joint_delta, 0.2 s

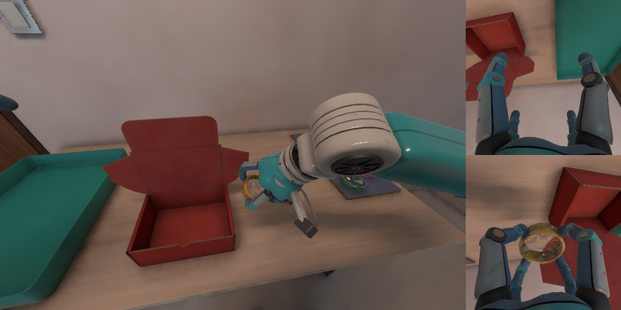R joints 12 39 -49 131 12 -84 26, 345 -177 928, 49 13 -86, 67 58 47, 64, tips 0 -42 123, 38 0 123, 0 36 123, -38 0 123. L joints 42 55 -35 135 58 -94 3, 409 210 1112, 43 -18 -89, -30 90 -32, 126, tips 0 73 123, 73 0 123, 0 -73 123, -73 0 123. Torso joints 592. Base. Head -23 38. Camera 155 -34 1199, 73 -31 -61, -39 -92 0

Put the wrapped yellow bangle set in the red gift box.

R554424471451520445496485t500509498i485502497m501485497r515502496 L500500500500500501500500
